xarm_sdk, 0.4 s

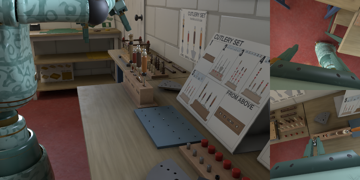R 554 45 269, 42 0 -91, 0 -100 1, 12. L 388 318 190, 0 0 -100, 0 -100 0, 110. Base. Camera 295 -1134 402, 22 92 -33, 97 -24 -1
right.set_servo_cartesian([554.1, 45.3, 269.3, 179.6, -25.1, 0.4])
right.set_gripper_position(96)
left.set_servo_cartesian([387.6, 317.8, 189.8, 180.0, 0.2, 0.1])
left.set_gripper_position(850)
base.move(0.0, 0.0, 0.0)

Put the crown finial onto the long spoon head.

right.set_servo_cartesian([561.6, 44.8, 266.0, 179.6, -25.1, 0.4])
right.set_gripper_position(0)
left.set_servo_cartesian([387.4, 317.5, 189.9, 180.0, 0.2, 0.1])
base.move(0.0, 0.1, 0.0)
